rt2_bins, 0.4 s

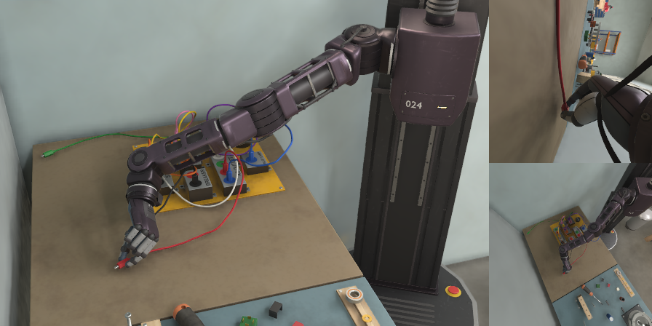R 600 -551 17, 68 -41 -61, 55 83 5, 2, tips 13 29 104, 14 48 105, 5 38 53, -9 36 47, -18 35 43. Base. Camera 1415 -100 829, -81 -21 -55, -24 97 -1

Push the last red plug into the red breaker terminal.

0 128 128 123 128 128 128 255 128 128 128 128 128 128 128 128 128 128 128 128 128 128 128 128 128 128
